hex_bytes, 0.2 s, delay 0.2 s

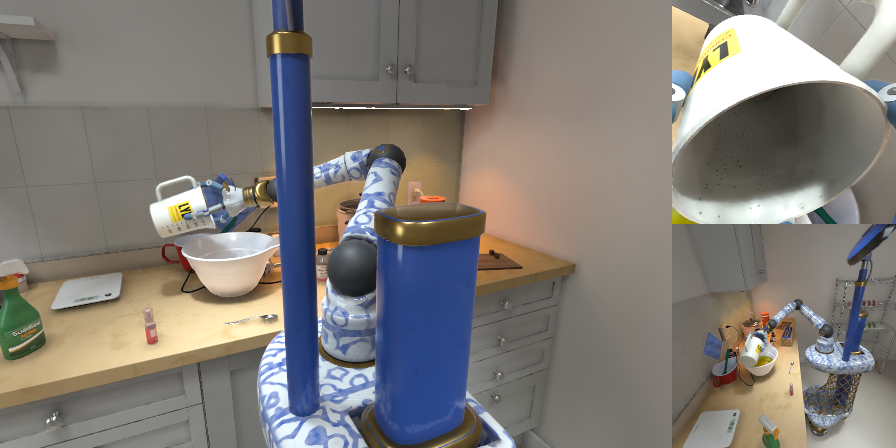R -411 225 1054, -98 21 2, -1 -11 99, 112, tips 0 -72 146, 51 30 147, -52 31 146. Base. Camera 497, 0 25 97, 100 1 0

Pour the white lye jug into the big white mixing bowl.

84D7EA83D80E64E76D51A800800800800800800800800800800800800
